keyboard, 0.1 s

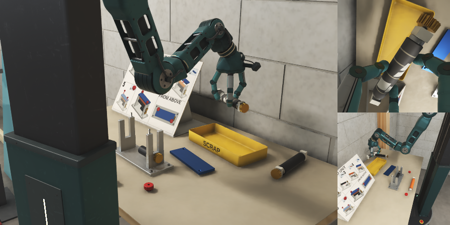R 204 372 1202, 3 100 3, -93 4 -37, 57, tips 0 -19 155, 40 23 153, -39 23 153. Base. Camera 552, 0 33 94, 100 0 0

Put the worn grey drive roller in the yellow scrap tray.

> f3 x15
